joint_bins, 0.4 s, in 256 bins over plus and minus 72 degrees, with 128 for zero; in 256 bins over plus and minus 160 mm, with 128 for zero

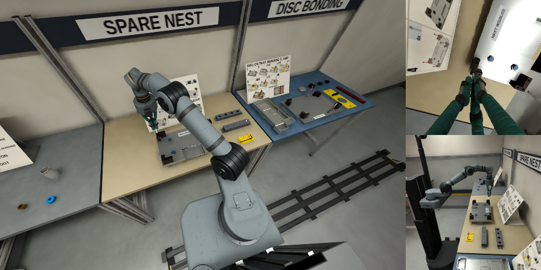R joints 4 -36 54 50 -27 91 -151, 627 253 154, -1 0 -100, -40 -92 0, 8. Torso joints 817. Base. Head -17 52. Camera 12 147 784, 59 -18 -78, -29 -96 0

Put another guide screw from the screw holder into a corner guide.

129 126 129 129 129 124 130 0 128 128 128 128 128 128
